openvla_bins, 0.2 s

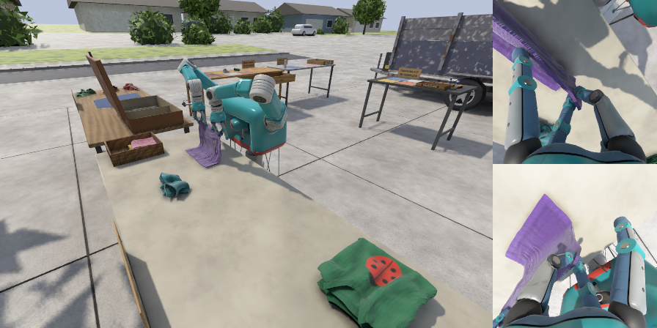R -281 -260 1427, 5 86 50, 82 -32 47, 0, tips 0 -8 126, 75 0 122, 0 4 127, -76 0 122. L -143 -164 1255, 5 86 51, 82 -33 47, 0, tips 0 8 125, 83 0 119, 0 -4 127, -76 0 122. Base. Camera 640, -1 -87 -49

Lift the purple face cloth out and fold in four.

136 136 138 131 130 125 0 128 128 128 128 128 128 128 128 128 128 128 128 136 135 138 130 130 124 0 128 128 128 128 128 128 128 128 128 128 128 128 128 128 128
